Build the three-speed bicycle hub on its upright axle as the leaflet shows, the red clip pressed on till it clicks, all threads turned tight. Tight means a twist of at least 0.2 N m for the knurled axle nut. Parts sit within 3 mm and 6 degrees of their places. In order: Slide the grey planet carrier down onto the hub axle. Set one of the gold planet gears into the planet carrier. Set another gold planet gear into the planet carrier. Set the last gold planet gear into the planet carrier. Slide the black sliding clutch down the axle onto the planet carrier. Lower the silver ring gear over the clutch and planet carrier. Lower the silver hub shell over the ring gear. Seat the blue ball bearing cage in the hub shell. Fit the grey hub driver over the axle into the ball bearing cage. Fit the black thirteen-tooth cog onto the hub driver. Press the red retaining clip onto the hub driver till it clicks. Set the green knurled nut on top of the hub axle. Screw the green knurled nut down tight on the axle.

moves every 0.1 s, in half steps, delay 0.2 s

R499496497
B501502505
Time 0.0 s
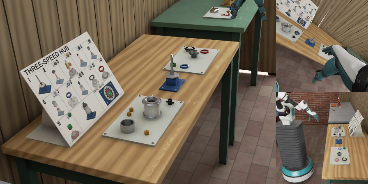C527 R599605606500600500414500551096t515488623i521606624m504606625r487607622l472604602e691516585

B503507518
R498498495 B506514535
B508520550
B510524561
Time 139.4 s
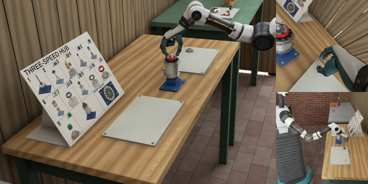C527 R531662668500600496400500509035t515523624i523573626m506573625r490540566l479539559e627638644

R503528520504484501500
R502514505
R503502499502498501500
hold
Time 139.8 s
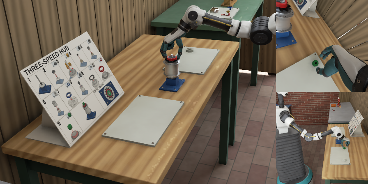C527 R531670677500600499400500491040t514520624i523575625m506574625r490540566l479539560e627634648

hold
hold
R503508492
R502520488
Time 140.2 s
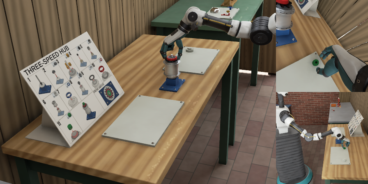C527 R531671678500600500401500490040t514520624i523575625m506574625r490540566l479539560e627634648

R504526484
R505520487
R505512491
hold
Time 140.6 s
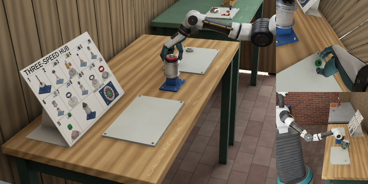C527 R531675676500600500401500490040t514520624i523575625m506574625r490540566l479539560e627635647

hold
Rt501506500i500496500m500496500
hold
R501496498i500496500m500496500
Rt500504500i500496500m500496500
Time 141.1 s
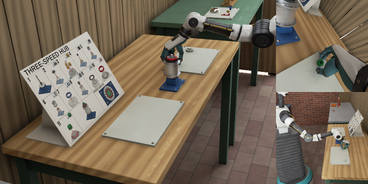C527 R532677675500600500401500490038t515521624i523574625m506573625r490540566l479539560e628637646

Rt500504500i500496500m500496500
Rt500504500i500496500m500496500
Rt500504500i500496500m500496500
Rt500499500i500496500m500495500
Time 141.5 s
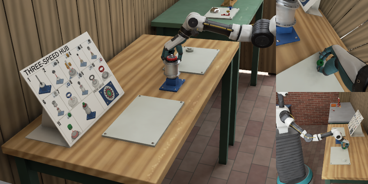C527 R532677675500600500401500490026t515527624i523568625m506567625r490540566l479539560e628636646

Ri500496500m501500500
Rt500503499i501500500m500499499
Rt500509498i500499499m500499499r500500499l500500499
Rt501512497i500498499m500496498r500500497l501500497
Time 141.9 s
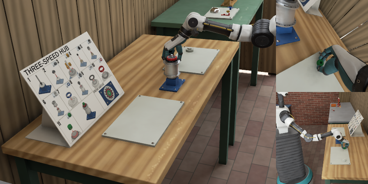C527 R532677675500600500401500490022t515527625i523564625m506564626r490540566l479539560e628636646

Rt500506499i499498500m500497499
Rt500506499i499498500m500496499r500500497l501500497
Ri499497499m500495499r500500497
R503496499r500500497l500500498
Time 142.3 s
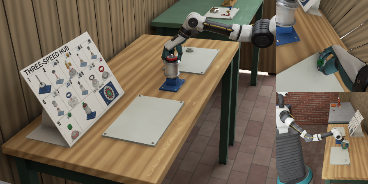C527 R532677675500600500401500490020t516530624i524565625m506565625r490540564l479539557e628636646

Rr500500497l500500498
hold
Rt500507498r500501498l500501498
hold
hold
